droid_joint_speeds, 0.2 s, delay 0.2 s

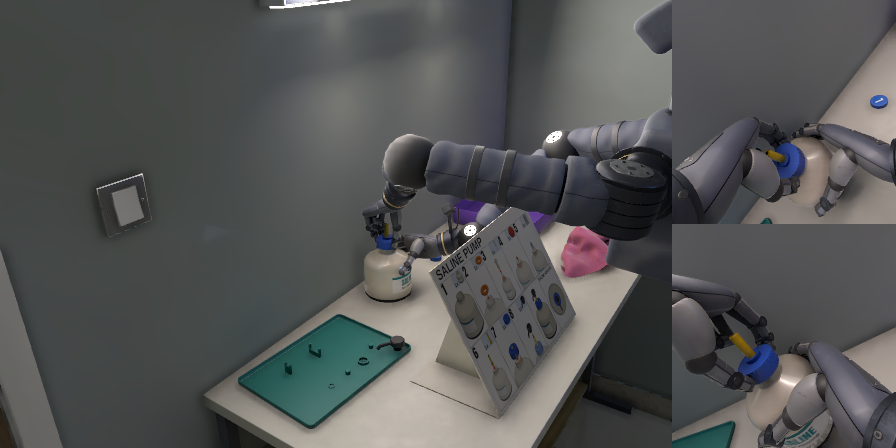R joints 75 11 -121 74 -24 -39 -159, 649 98 85, 31 86 -39, 94 -34 0, 96, tips 14 -19 119, 21 109 122, 4 109 123, -12 108 121, -28 104 102. L joints 100 27 -120 86 65 -42 63, 648 103 147, 0 1 -100, -97 24 0, 44, tips 15 -17 124, 24 -76 126, 6 -75 126, -10 -43 56, -22 -42 51. Torso joints 728. Base. Camera -218 1121 775, 66 -64 -40, -71 -70 -6

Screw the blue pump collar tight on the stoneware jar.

[0.00, 0.00, 0.00, 0.00, 0.00, 0.00, 0.00, 0.00, 0.000, 0.000, 0.000, 0.000, 0.000, 0.000, 0.000, 0.000, 0.000, 0.000, 0.000, 0.000, 0.000, 0.000, 0.000, -0.32, 0.15, 0.46, -0.35, 1.33, 0.04, -2.48, 0.70, 0.000, 0.000, 0.000, 0.000, 0.000, 0.000, 0.000, 0.000, 0.000, 0.000, 0.000, 0.000, 0.000, 0.000, 0.000, 0.000, 0.000, 0.000, 0.00]
